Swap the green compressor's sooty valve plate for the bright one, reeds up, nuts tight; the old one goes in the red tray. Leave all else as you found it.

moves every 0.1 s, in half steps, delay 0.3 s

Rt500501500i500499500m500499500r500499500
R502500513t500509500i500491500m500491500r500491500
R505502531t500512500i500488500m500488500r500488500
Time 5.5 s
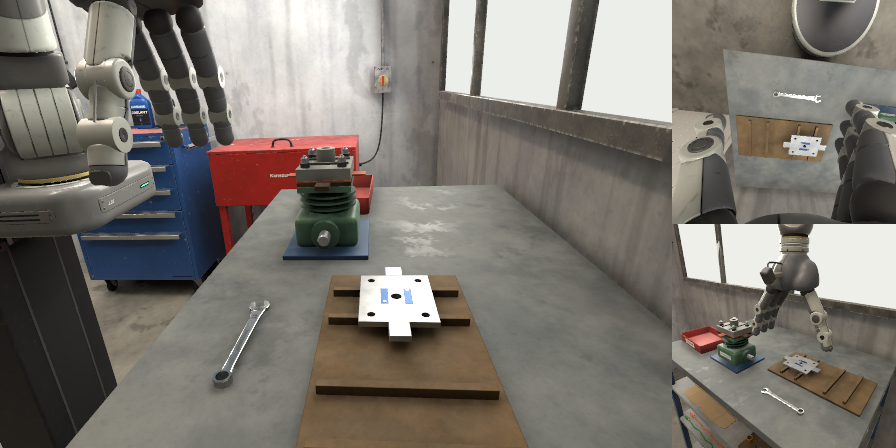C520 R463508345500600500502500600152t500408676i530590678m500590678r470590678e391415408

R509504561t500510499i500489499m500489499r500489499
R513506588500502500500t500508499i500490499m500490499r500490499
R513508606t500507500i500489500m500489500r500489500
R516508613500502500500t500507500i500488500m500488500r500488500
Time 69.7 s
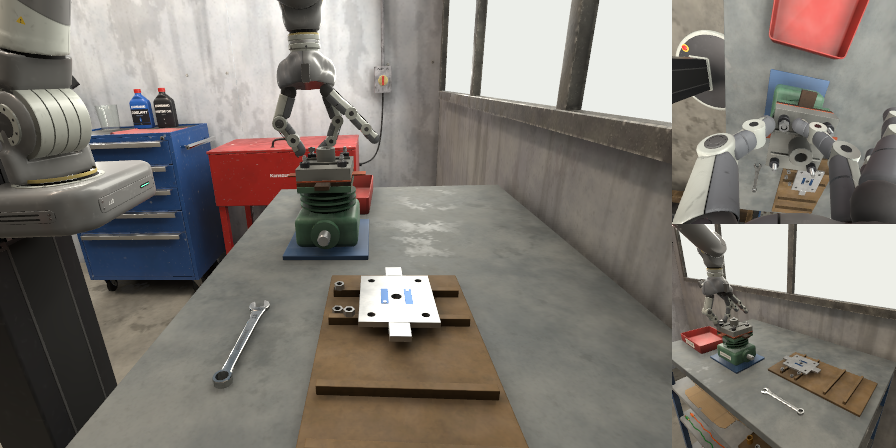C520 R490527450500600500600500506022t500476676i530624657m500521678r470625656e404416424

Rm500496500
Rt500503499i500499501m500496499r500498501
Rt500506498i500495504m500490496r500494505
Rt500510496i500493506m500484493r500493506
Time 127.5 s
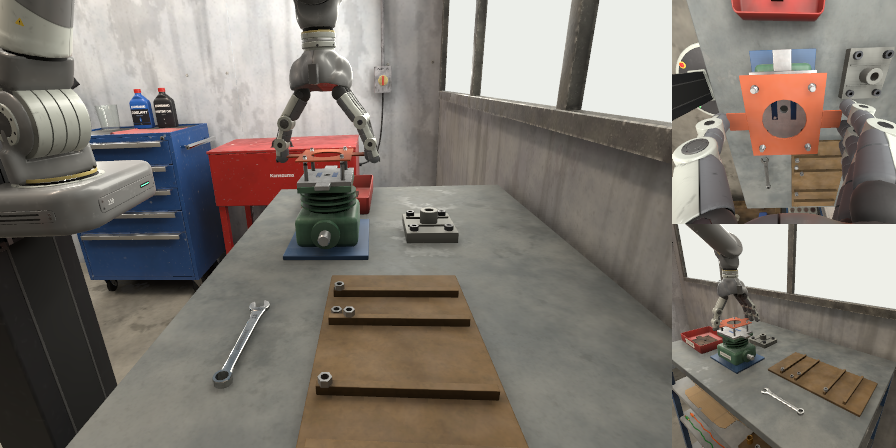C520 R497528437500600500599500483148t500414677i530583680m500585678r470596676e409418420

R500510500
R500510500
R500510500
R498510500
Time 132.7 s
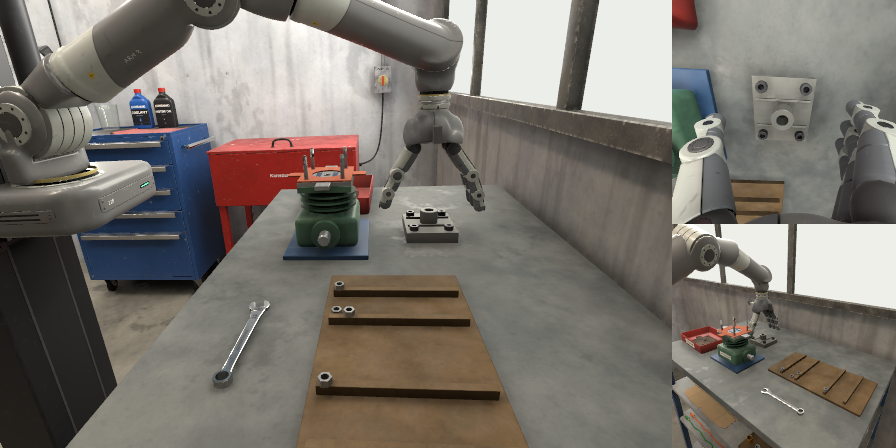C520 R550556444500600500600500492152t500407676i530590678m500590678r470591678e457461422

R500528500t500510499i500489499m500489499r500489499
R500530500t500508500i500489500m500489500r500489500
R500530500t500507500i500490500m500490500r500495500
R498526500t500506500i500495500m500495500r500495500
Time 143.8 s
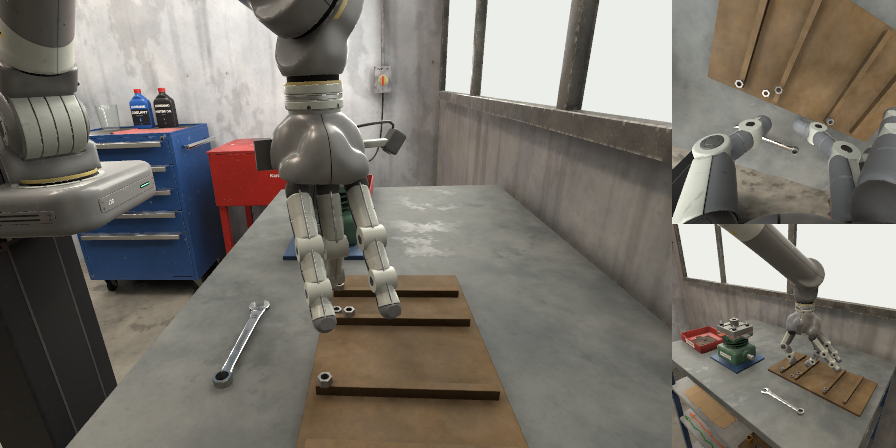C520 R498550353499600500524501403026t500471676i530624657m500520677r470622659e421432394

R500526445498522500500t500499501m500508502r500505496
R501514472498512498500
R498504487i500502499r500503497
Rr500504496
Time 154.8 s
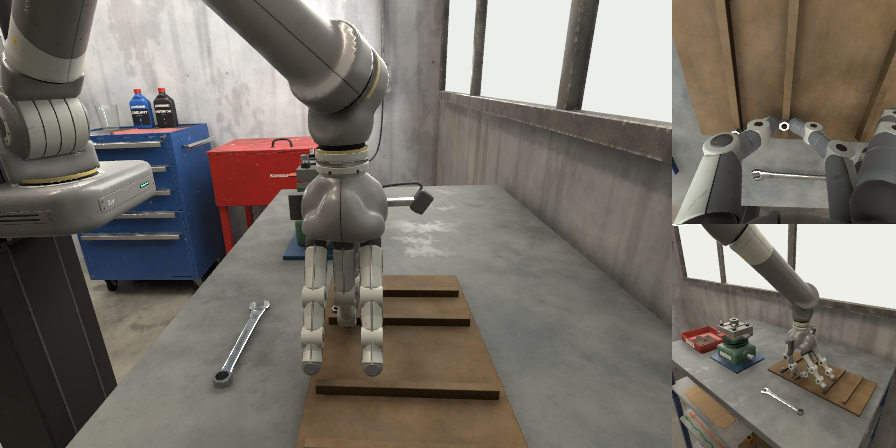C520 R505566361500600500492500400011t500482675i530624658m500516678r470621660e431440393

R501464506500496500500i500492506r500496503
R500446533500482500500i500492505r500498501
R499436561500464502500i500492505
R501432584500452502500i500492505r500497502
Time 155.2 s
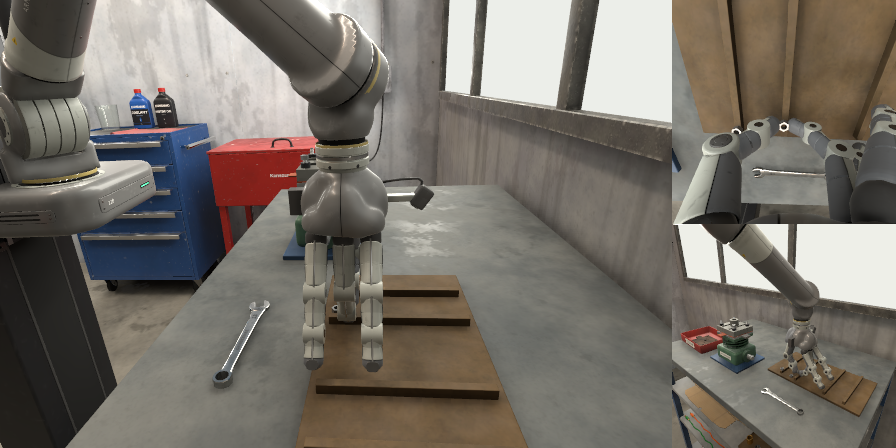C520 R505563361500600500492500400009t500483675i530615665m500514677r470611668e430439393

R501432594500446500500i500492505r500495503
R501434598500442500500
R499432597500442502500e468472531
R499432597502444502500r500497502
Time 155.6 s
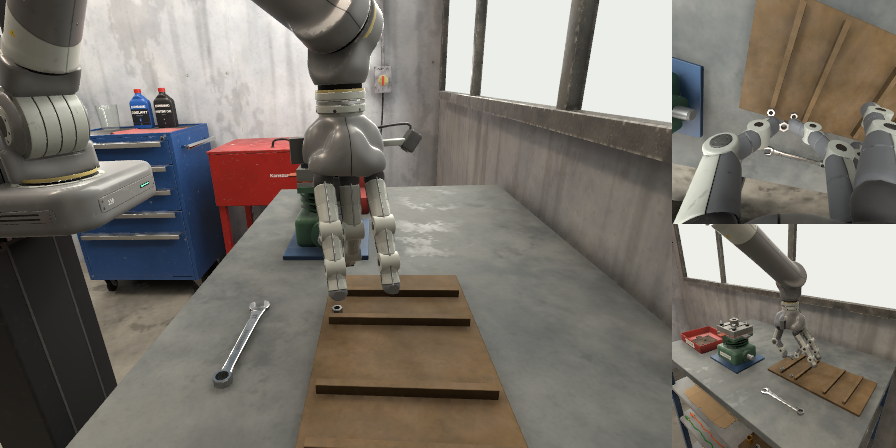C520 R505551373500600500516499401009t500483675i530606671m500514677r470609670e424432400

R501432596502444502500
R501434598502442502500
R501438598502442500500r500500499
R501460598502442500500
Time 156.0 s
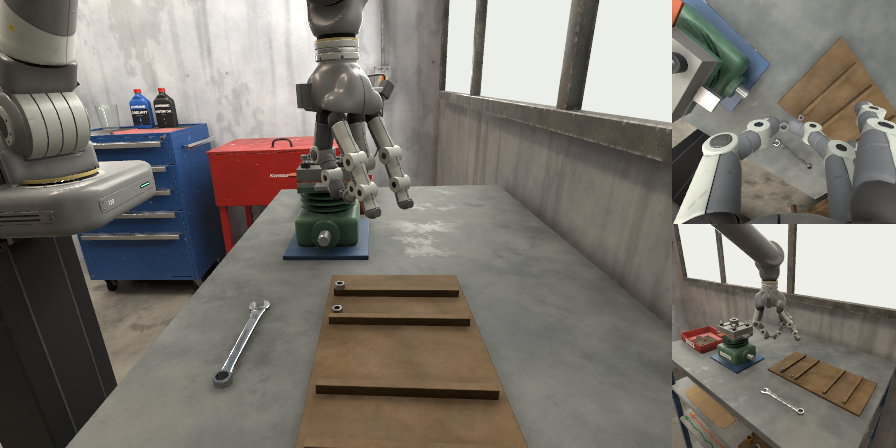C520 R505534397500600499562499421009t500483675i530600674m500514677r470603673e416424408

R501484594500444502500r500499500
R502504569500460502500r500495502
R501514541502478500500
R499510514r500495502
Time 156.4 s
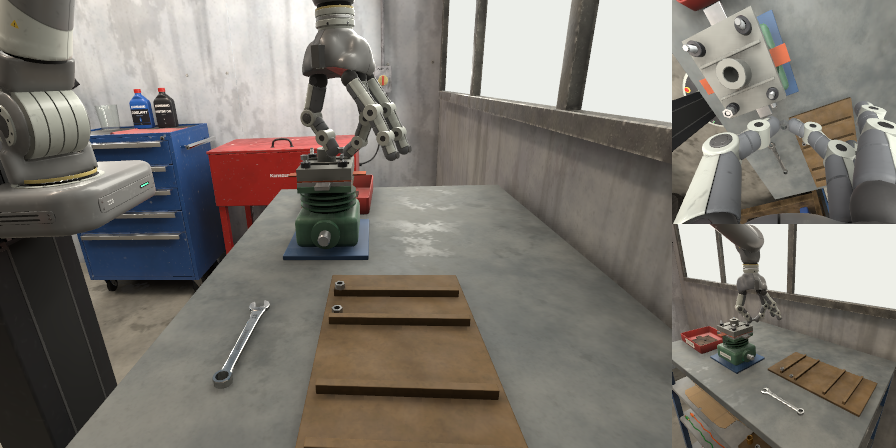C520 R505522419500600500590499457009t500483675i530600675m500514677r470602673e412421415

R500504502502498500500r500496502
R500500500
hold
hold
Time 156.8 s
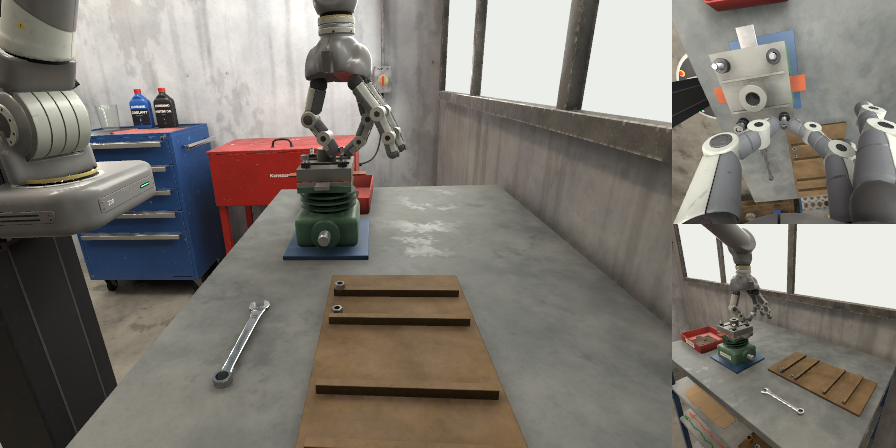C520 R505524427500600500596500471009t500483675i530600675m500514677r470597675e413421417

R500502498
R501502496
R501506496
R500508500
R498510502
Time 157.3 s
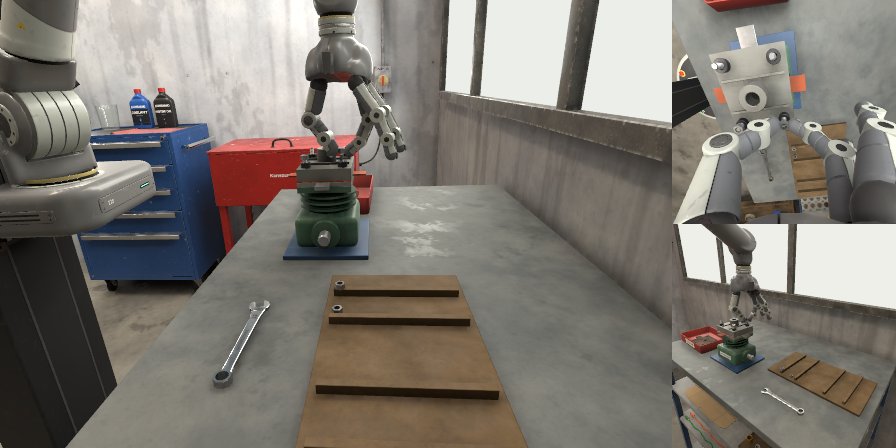C520 R505524427500600500596500472009t500483675i530600675m500514677r470594676e413421416

R500508500
hold
hold
hold
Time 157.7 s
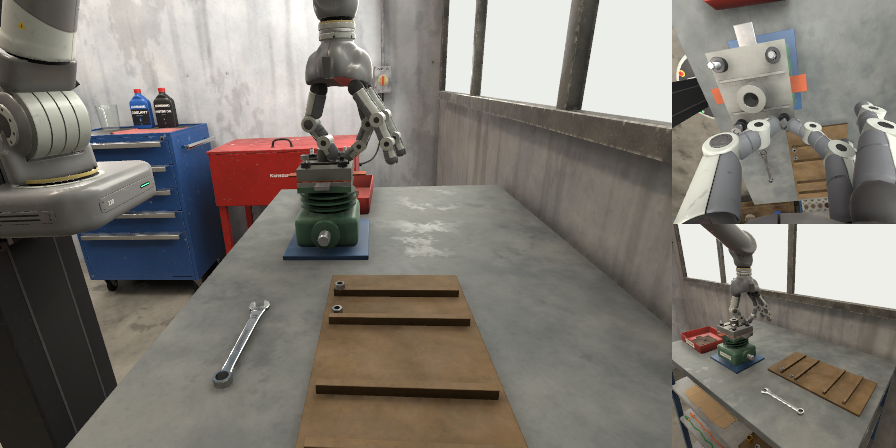C520 R505526427500600500596500471009t500483675i530600675m500514677r470594677e414421416

R500502500t500503499m500496499
R500504500500498500500t500500501m500499500
Rt500498500m500501500
R500498500500502500500t500497500m500503500
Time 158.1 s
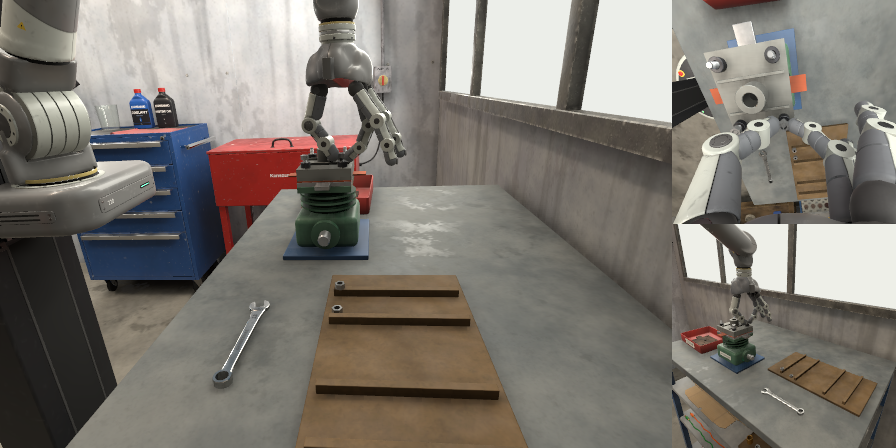C520 R505527427500600500596500471009t500483675i530600675m500514677r470594677e414422416

R500482500t500496500m500504500
R499468496500504500500t500495500i500507496m500506500r500509496
R496468475500524500500i500514491r500517491
R495482446500548500500t500497500i500518488m500504500r500517490
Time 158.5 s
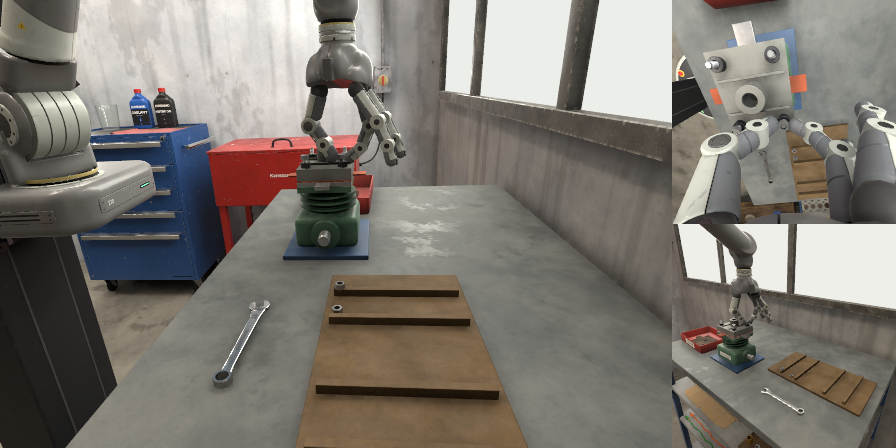C520 R505527427500600500596500471014t500480675i530600675m500517677r470594677e414422416

R496512418500574500500i500516488m500502501r500516490
R495542402500590500500i500510491m500502501r500514489e509508475
R493568403500590500500i500505495r500511491
R492586409500584500500i500503497
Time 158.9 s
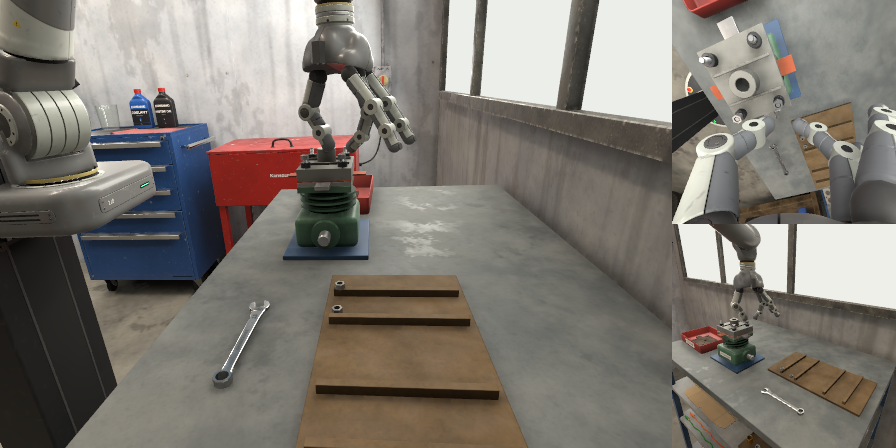C520 R505521419500600500585500447023t500476675i530616664m500522677r470611668e411420416

R495592418500578500500i500503497
R494592420498576500500i500503497
R494590422498572500500i500503497r500501499
R494584432498564498500
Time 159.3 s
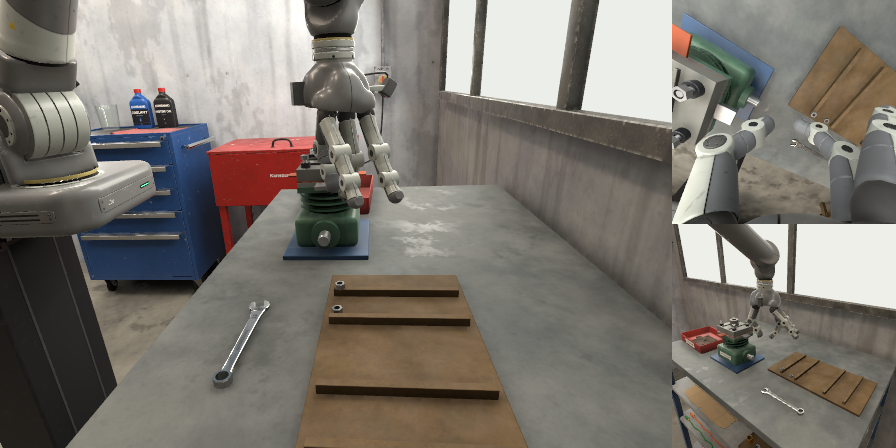C520 R503537397500600501532501405025t500475675i530618663m500523678r470623658e415423411

R497564449498548498500i500505496
R497540469498530500500
R499518486498514500500i500506495
Ri500505496
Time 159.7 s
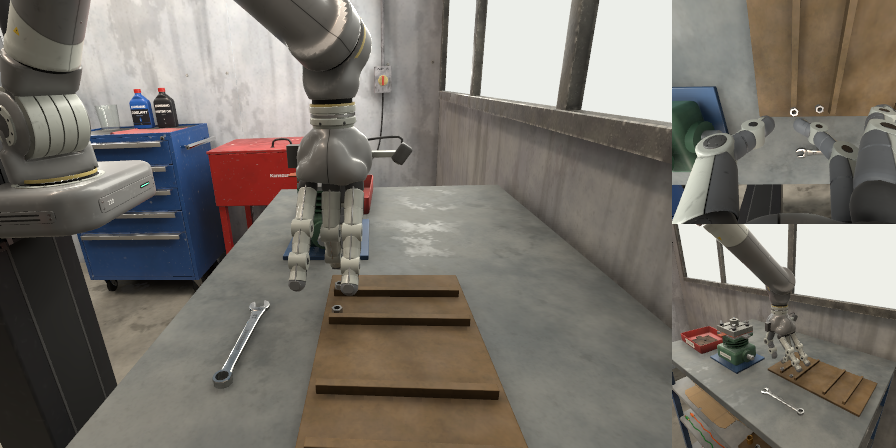C520 R502557381499600501480500402025t500475675i530616665m500523678r470624657e424430405

Ri500505496
hold
hold
R500510500i500502498
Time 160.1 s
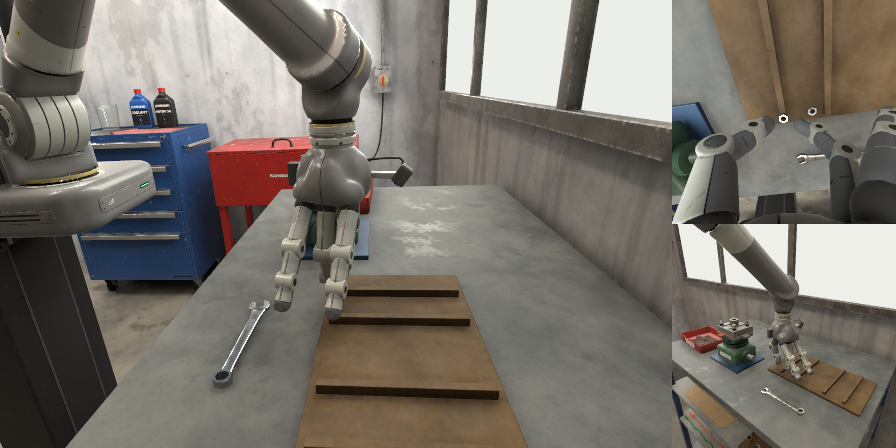C520 R502560378500600500471500404025t500475675i530621660m500523678r470624657e427432403

R502522502
R502526502e508510487
R500522500i500503497
R498512498
